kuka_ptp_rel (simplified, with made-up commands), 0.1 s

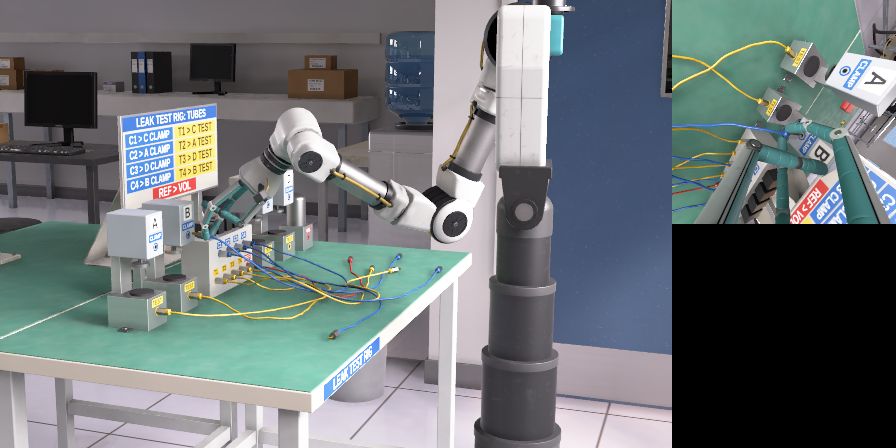R joints 19 4 -38 108 -16 -91 44, 627 -72 162, 66 -10 -74, 73 -11 67, 37, tips 0 53 154, 10 3 199, -11 4 199. Torso joints 467. Base. Camera -21 1854 562, 19 -96 -18, -98 -20 0

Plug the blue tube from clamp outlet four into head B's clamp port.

PTP_REL {A1 1.77, A2 -1.02, A3 1.38, A4 -1.00, A5 2.52, A6 -3.16, A7 -1.34}
GRIP(22.6)
